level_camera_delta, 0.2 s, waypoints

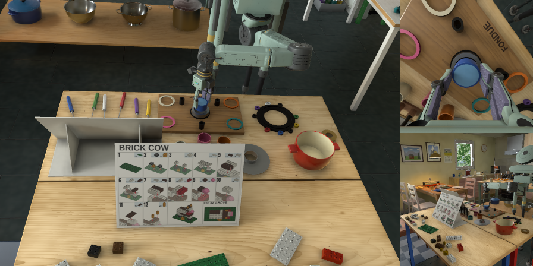R 103 1053 1235, 0 100 0, 67 0 74, 57. Base. Camera 1139, 7 71 70, 100 -9 0

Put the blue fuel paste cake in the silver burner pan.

R500502500500500500498 B500500500
